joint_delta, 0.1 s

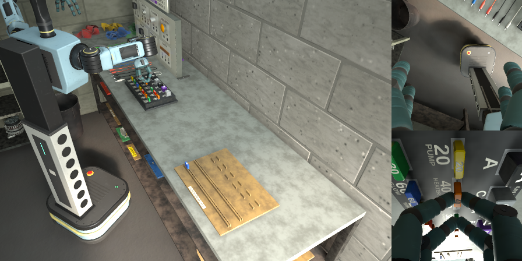R joints 91 28 -109 88 88 -98 90, 462 -198 921, -17 -42 -89, 87 -49 6, 1, tips 19 -7 130, 19 10 131, -19 5 130, -19 -4 130. L joints 154 53 -122 98 -52 107 -50, 401 272 1261, 0 0 -100, 0 -100 0, 112, tips 19 66 131, 19 -66 131, -19 -66 131, -19 66 131. Torso joints 730. Base. Camera -776 -1250 1828, 68 39 -63, 50 -86 1

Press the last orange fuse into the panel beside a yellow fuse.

R495499498497497504499499t500528481i500457462m500461464r500539463 L499499500499500500499500 B500500500
